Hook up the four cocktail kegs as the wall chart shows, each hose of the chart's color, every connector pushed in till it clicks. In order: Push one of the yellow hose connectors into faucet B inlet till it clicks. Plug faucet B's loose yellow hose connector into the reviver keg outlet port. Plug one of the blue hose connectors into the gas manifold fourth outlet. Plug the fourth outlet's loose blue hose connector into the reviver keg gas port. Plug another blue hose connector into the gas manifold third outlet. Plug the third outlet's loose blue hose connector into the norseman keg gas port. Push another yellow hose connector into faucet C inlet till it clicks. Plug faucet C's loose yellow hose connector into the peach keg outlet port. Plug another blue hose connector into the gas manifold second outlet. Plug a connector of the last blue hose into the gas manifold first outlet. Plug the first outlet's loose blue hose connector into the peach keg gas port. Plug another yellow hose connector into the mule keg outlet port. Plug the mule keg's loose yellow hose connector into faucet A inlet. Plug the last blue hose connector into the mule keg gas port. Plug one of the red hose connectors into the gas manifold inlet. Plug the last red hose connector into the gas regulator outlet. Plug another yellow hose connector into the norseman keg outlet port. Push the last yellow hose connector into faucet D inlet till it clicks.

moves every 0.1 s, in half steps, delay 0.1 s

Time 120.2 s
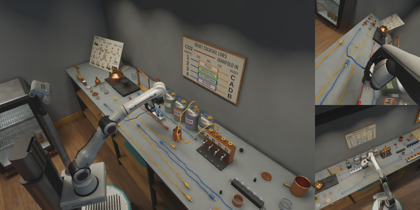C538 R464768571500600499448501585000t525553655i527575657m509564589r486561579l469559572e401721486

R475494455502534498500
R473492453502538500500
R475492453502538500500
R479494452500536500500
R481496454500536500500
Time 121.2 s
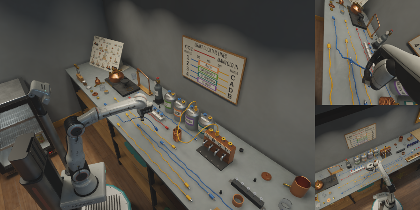C538 R454768548499600500514500599000t525553655i527575657m509564589r486561579l469559572e365701460

R490508463500536498500
R492508465500536498500
R492510465498536498500
R492510465498536500500
R492510465500536500500
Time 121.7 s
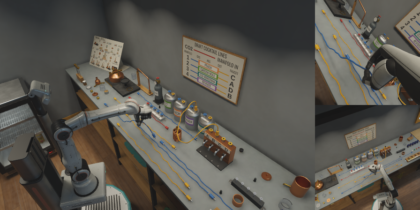C538 R452771539500600501547500588000t525553655i527575657m509564589r486561579l469559572e352700452

R492516467500536498500
R491524471498536498500
R488540479498532500500
R485554488498526500500
R486556500498514498500
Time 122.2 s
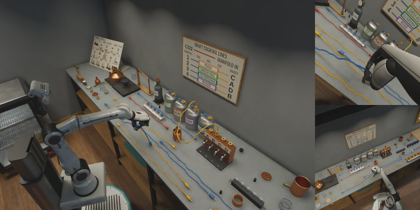C538 R450779531500600501573500568000t525553655i527575657m509564589r486561579l469559572e344701447

R485556510498506498500
R487554513
R488554515500500500500
R488552515
R485554514
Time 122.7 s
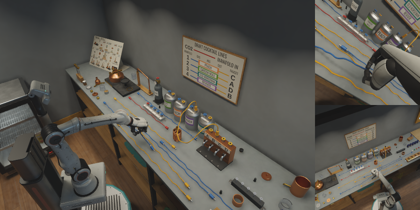C538 R446794534500600500576500564000t525553655i527575657m509564589r486561579l469559572e346701448

R487554513
R488552515
R487552513
R487548511
R491530507
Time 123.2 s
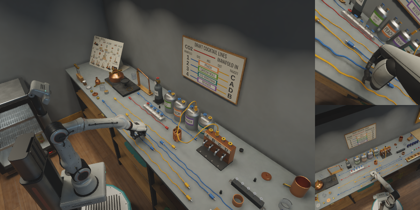C538 R442809539500600499576500565000t525553655i527575657m509564589r486561579l469559572e351700451

R498508502
Rt500509496
hold
hold
R500502498t500507496i501494496m500499501r500499501l500500501
R500504498t499498498i499504498m500498507r499500504l501500504
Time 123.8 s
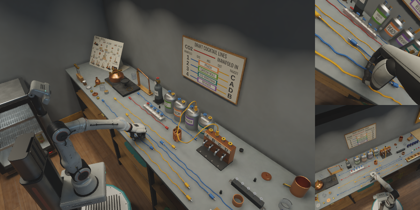C538 R442811539500600500576500565000t525553655i527575657m509564589r486561579l469559572e352700452

R500498498t499489500i498515499r500495508l501497509
R500486498t499486500i498518500m499499512r500498507l501497509
R500464498t499488501i498514501l501498506
R500446498t500495500m500500507r500500503l501499504
R504440496500500498500r500500503l501500502
